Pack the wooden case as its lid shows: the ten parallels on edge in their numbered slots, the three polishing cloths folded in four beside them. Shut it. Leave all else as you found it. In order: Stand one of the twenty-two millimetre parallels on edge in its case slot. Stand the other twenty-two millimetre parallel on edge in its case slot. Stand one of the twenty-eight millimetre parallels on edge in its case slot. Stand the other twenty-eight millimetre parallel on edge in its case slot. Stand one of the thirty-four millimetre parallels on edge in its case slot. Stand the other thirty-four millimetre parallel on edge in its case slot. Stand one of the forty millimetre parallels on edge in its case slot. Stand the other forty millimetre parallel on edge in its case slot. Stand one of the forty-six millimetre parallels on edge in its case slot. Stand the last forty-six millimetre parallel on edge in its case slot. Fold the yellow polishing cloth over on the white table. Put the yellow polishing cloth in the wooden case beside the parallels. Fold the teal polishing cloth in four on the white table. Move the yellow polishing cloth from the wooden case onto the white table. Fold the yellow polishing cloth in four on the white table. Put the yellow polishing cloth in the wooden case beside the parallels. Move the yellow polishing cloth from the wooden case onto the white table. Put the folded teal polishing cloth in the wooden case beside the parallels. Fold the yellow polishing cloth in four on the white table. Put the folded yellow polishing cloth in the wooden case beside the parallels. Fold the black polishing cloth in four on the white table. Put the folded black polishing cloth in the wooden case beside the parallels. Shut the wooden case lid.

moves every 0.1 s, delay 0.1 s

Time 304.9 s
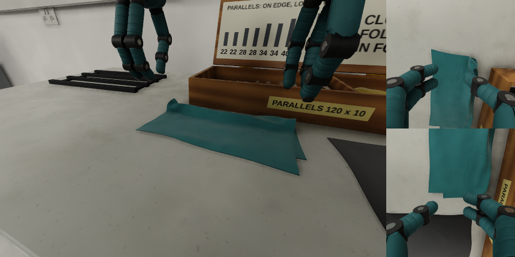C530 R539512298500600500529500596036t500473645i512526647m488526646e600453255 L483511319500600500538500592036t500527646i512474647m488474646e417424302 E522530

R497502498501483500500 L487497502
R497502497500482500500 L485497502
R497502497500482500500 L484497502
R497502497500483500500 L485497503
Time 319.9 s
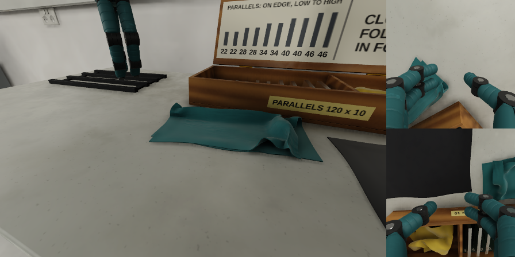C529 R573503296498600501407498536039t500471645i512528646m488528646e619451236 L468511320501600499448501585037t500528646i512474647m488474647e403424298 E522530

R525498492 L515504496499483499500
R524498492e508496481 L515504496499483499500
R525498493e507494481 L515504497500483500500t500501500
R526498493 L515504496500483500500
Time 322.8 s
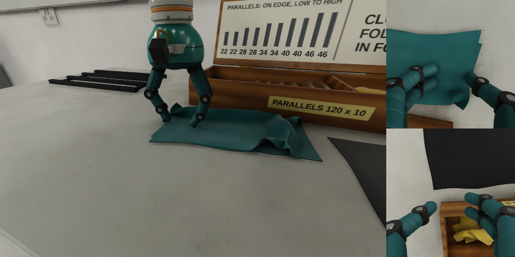C529 R609500285498600500407498536039t500471645i512528646m488528646e628448213 L491533316503600499402503519039t500529646i512473647m488472647e432426310 E522530

L500503500
L500503500t500501500
hold
Lt500501500
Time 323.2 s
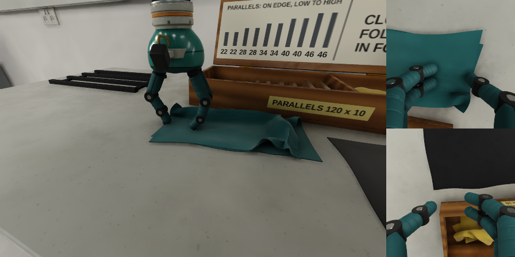C530 R612499280498600501408498538039t500471645i512528646m488528646e630448207 L495534314503600500402503521039t500529645i512473647m488472647e437427309 E522530

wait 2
Lt500496500i500506499m500505500
hold
Li500506500m500505500
Lt500496500i500505500m500505500
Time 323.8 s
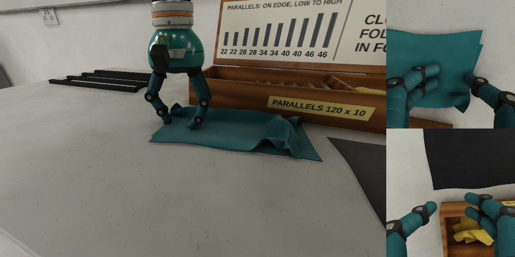C529 R609500285498600500407498536039t500471645i512528646m488528646e628448213 L491534316502600500402502519033t500526645i512477646m488476647e433427310 E522530

Lt500496500i500504500m500505500
Li500505500m500505500
Lt500496501i500505500m500505500
Li500505500m500505500
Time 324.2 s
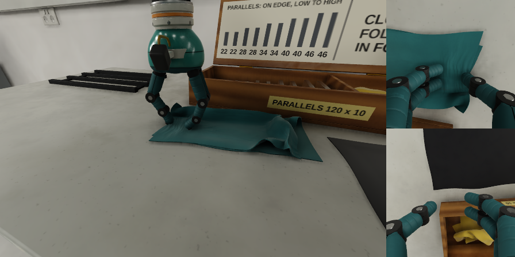C529 R609500285498600500407498536039t500471645i512528646m488528646e629448213 L491534316502600500402502519025t500523645i512482647m488481647e433427310 E522530

Lt500496501i500505500m500505500
Lt500496500i500505500m500505500
Lt500495500i500505500m500505500
Lt500495500i500505500m500505500
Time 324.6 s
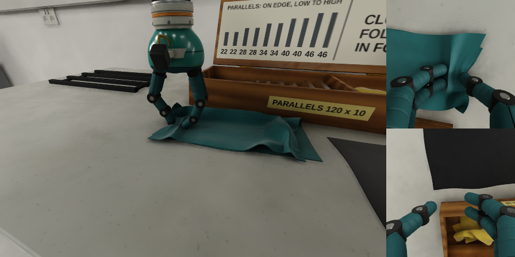C529 R609500285498600501407498536039t500471645i512528646m488528646e629448213 L491534316502600500402502519015t500519645i512487647m488486647e433427310 E522530

Li500505500m500505500
Lt500496500i500505500m500505500
Lt500496500i500505500m500505500
Lt500496500i500506500m500505500
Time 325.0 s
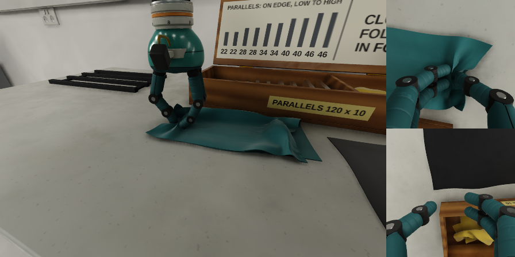C529 R609500285498600500407498536039t500471645i512528646m488528646e629448213 L491534316503600500402503519005t500514645i512492647m488492647e433427310 E522530

Lt500496500i500506500m500506500
Lt500496500i500506499m500506499
Lt500499500i500502499m500502499
Lt500495498i500505498m500505498
Lt500491497i500507497m500507497
Lt500491497m500508497
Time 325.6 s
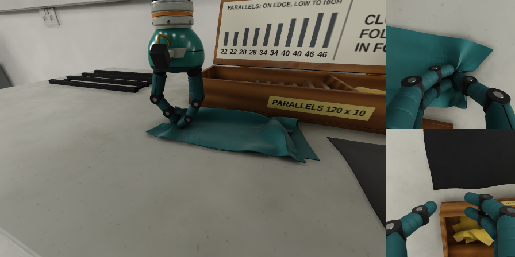C529 R609500285498600501407498536039t500471645i512528646m488528646e628448213 L491534316503600500402503519000t500512646i512497647m488495647e433427310 E522530

Li500507497
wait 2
L500502499
L500500499500500501500
L502496499
L503492499500501502500i500507497
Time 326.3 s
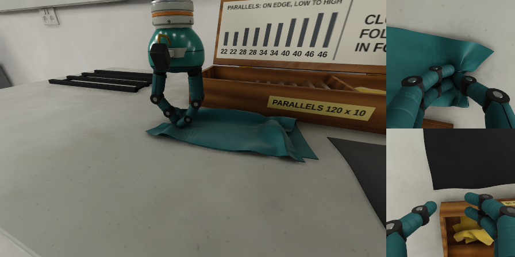C529 R609500285498600500407498536039t500471645i512528646m488528646e629448213 L491534316502600500402502519000t500511646i512497647m488497647e433427310 E522530

L504488499500501502500
L505487499501501503500
L507486498501501503500
L509487498500500503500e512491496
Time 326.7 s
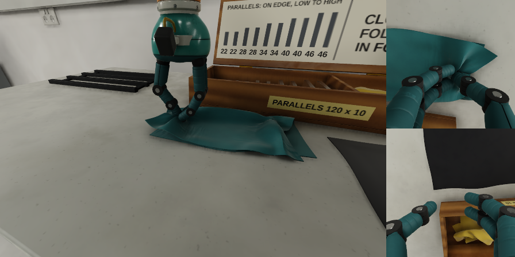C529 R609500285498600501407498536039t500471645i512528646m488528646e628448213 L493529316499600500402499520000t500511646i512498647m488497647e435424309 E522530

L510488498500500504500
L511488497501500505500
L512488497501500505500
L513488497501500505500
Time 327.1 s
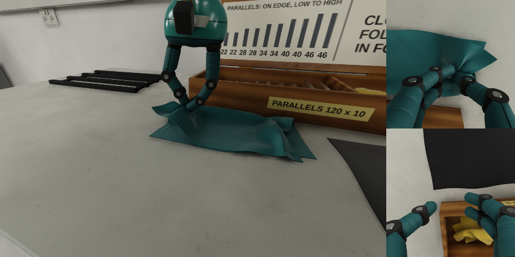C530 R612500280498600501408498538039t500471645i512528646m488528646e630448207 L501524312493600501403493523000t500511646i512498647m488498647e445421306 E522530

L514489497501500505500
L514490496501500505500
L515491496502500506500
L516493496502500506500
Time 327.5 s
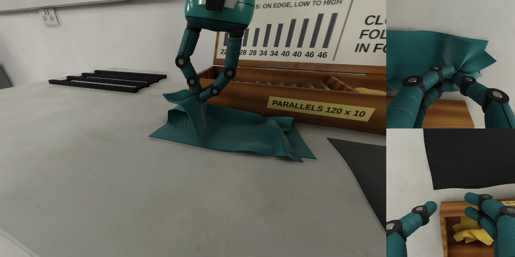C530 R612500280498600501408498538039t500471645i512528646m488528646e630448207 L506518311485599503404485523000t500511646i512498647m488498647e454419304 E522530

L517495496501500507500
L517495496501500507500
L515496496502500506500
L513496497502500505500
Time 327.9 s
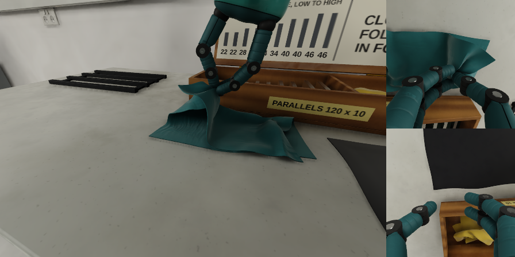C530 R612500280498600500408498538039t500471645i512528646m488528646e630448207 L513516309475597505406474522000t500511646i512498647m488498647e465419301 E522530

L509497498501500504500
L504499500
L501500500
hold
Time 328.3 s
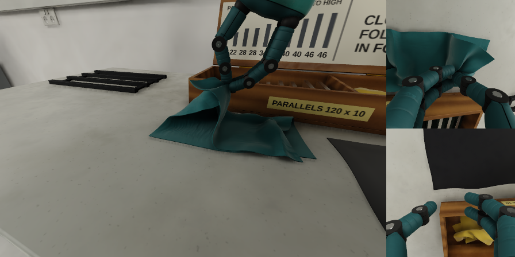C530 R612500280498600501408498538039t500471645i512528646m488528646e630448207 L517514309469595508408468522000t500511646i512498647m488498647e472420299 E522530

hold
hold
L499501501
L497501501499500499500
L493502502499500497500
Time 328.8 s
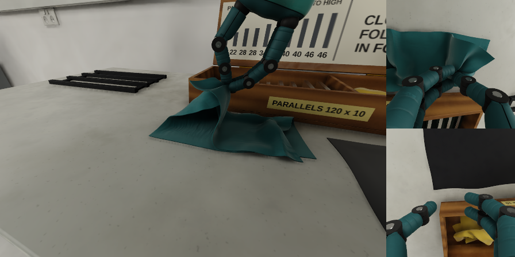C530 R612500280498600501408498538039t500471645i512528646m488528646e630448207 L517515309470595507408469522000t500511646i512498647m488498647e472420299 E522530

L489504503499500496500
L485505503499500495500
L484505503499500494500
L483505504499500494500
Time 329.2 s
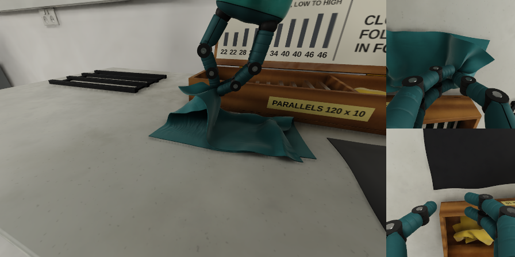C530 R612500280498600501408498538039t500471645i512528646m488528646e630448207 L512516310476597506406476522000t500511646i512498647m488498647e465419302 E522530

L483506504498500494500
L484507504498500494500
L485508504499500494500
L486509503499500495500
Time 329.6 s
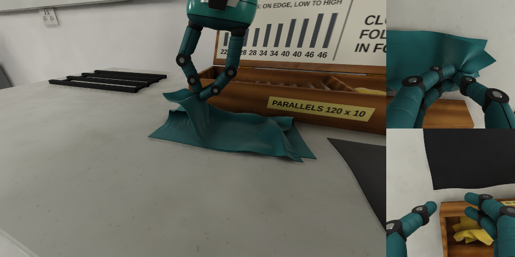C530 R612500280498600501408498538039t500471645i512528646m488528646e630448207 L505519311486599503404485523000t500511646i512498647m488498647e453419304 E522530

L487510503499500496500
L488510503499500496500
L488510503499500496500
L488511503499500496500
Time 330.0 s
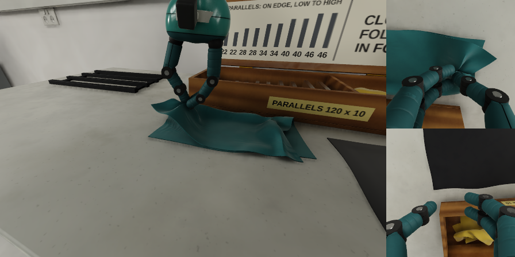C530 R612500280498600501408498538039t500471645i512528646m488528646e630448207 L500523312492600502403492523000t500511646i512498647m488498647e445421306 E522530

L489512503499500496500
L492512502499500496500
L494511501499500496500
L496511501499500497500
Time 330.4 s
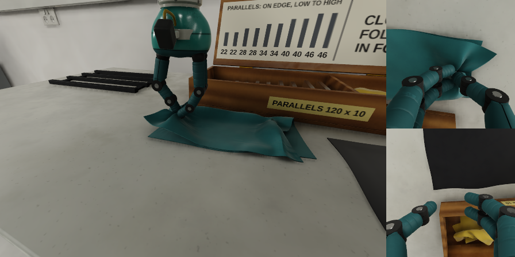C530 R612500280498600501408498538039t500471645i512528646m488528646e630448207 L496528313499600500403499523000t500511646i512498647m488498647e439424307 E522530

L498510501500500497500
L499507500500500498500
L500503500
L500501500
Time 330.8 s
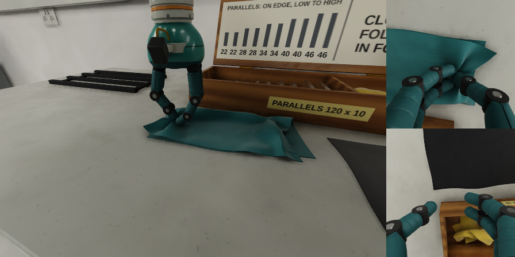C530 R612500280498600501408498538039t500471645i512528646m488528646e630448207 L495532313502600499403503523000t500511646i512498647m488498647e436426308 E522530

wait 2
Lt500495497i500504498m500503498
Lt500505499i500491500m500490500
Lt500517500i500476500m500477500
Lt500521500m500476500
Li500478500m500478500
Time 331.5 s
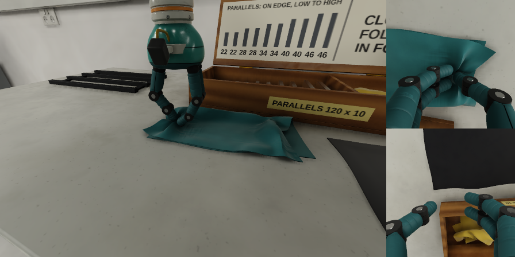C530 R612500280498600501408498538039t500471645i512528646m488528646e630448207 L495532313502600499403502523007t500515645i512491646m488491646e436426308 E522530

hold
Lt500503500
hold
hold
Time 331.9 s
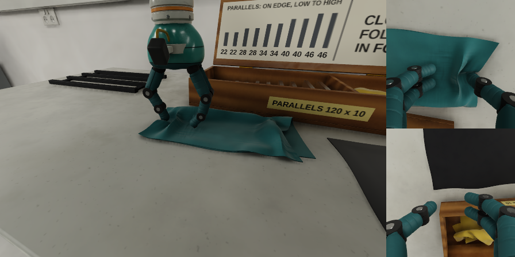C530 R612500280498600501408498538039t500471645i512528646m488528646e630448207 L495532313502600499403502523045t500532645i512470646m488470646e436426308 E522530

hold
L500499500
L500498500
L499495501
L498492501e496495497
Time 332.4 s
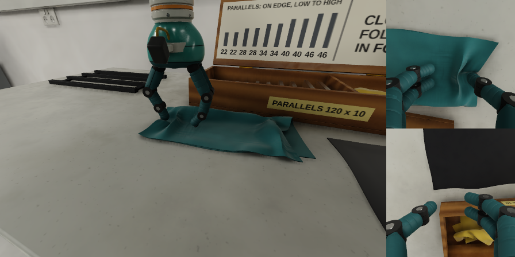C530 R612500280498600501408498538039t500471645i512528646m488528646e630448207 L495531313502600499403502523046t500532645i512469646m488469646e436426308 E522530

L497489501e496491495
L496486501500501500500e492492495
L493484501500504500500
L489483502500507500500
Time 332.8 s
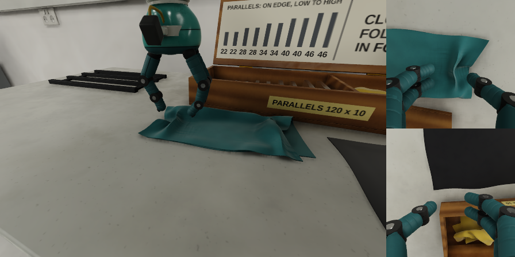C530 R612499280498600501408498538039t500471645i512528646m488528646e630448207 L493526314503600499403503525046t500532645i512469646m488469646e433423307 E522530

R499502500 L484484503500510501500
R497501501 L481481503500513501500
R492501502500499500500 L479481503500515501500
R486501504t500499500i500501500m500501500 L478481504501516501500
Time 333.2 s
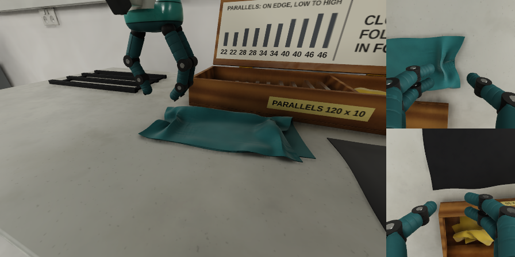C530 R611500280498600500408498538039t500471645i512528646m488528646e630448207 L486518315502600499409502541046t500532645i512469646m488469646e424421304 E522530

R479502507500499500500 L478482504500516501500
R473503509500498500500 L478482504500516501500
R471503510500498500500t500499500i500501500 L479484504500515501500
R470503510500498500500t500499500i500501500m500501500e494500519 L480487504500515501500
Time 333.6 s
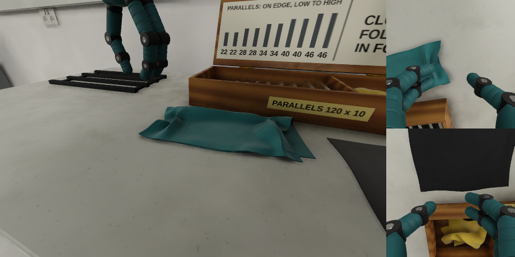C530 R601501283498600500407498536041t500471645i512528646m488528646e629449212 L477510317501600500421501562046t500532645i512469646m488469646e412421299 E522530

R469504510500498500500 L482491504500516501500
R469504510500498500500t500499500i500501500m500501500 L483494505501517501500
R470504510500498500500i500501500m500501500 L484497505501516501500
R470504509500498500500t500499500i500501500m500501500 L485498505500515501500
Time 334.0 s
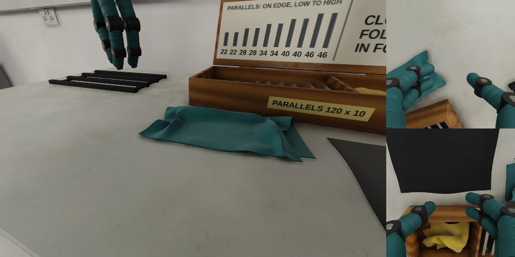C530 R588503288498600500406498533043t500470645i512529646m488529646e626450222 L469507319500600500439500579046t500532645i512469646m488469646e404423295 E522530

R470504509500497500500i500501500 L485498505500516500500
R470504510t500499500i500501500m500501500 L484498505500516500500i500501500e489504493
R470504510501498501500i500501500e488501521 L484498505500516501500i500501500m500501500e490502493
R470504510500498501500t500499500i500501500m500501500 L485497505500516501500i500501500
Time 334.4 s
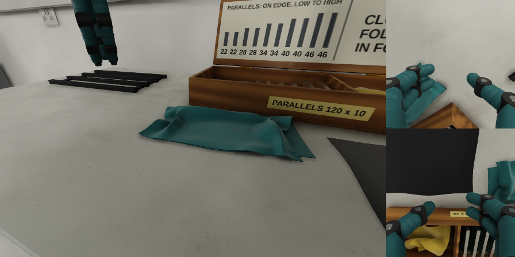C530 R574505292498600500405498530044t500469645i512530646m488530646e621452232 L462506321500600500459500591046t500532645i512469646m488469646e398425292 E522530

R470503510500498500500t500499500i500501500m500501500 L485497505500516500500i500499500
R470504510500498500500t500499500i500501500m500502500 L484499505500516500500i500499500
R470504510500498500500t500499500i500501500m500501500 L484498505500516500500
R472504509500498500500 L485497504500516501500i500501500
